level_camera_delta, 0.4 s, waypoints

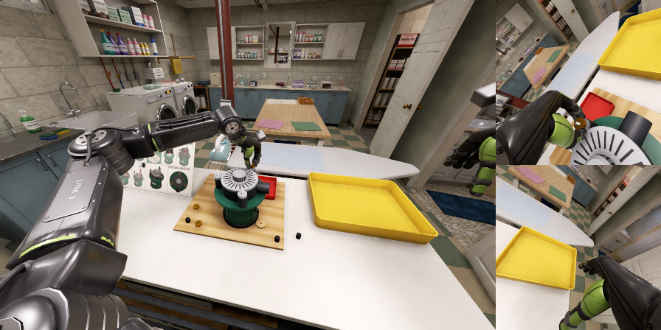R 470 216 290, 0 100 -1, 50 1 87, 96, tips 15 -12 123, 21 106 124, 4 106 125, -13 107 122, -28 104 102. L 14 346 533, -1 100 0, -60 -1 -80, 16, tips 13 -31 124, 24 -60 125, 8 -64 126, -10 -40 60, -21 -39 54. Base. Camera 1424, 0 55 84, 100 0 0

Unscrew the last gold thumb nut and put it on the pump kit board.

R500500500 L500500501501404500485t507473489i498513495m498517493r500499497l500499498 B500500500
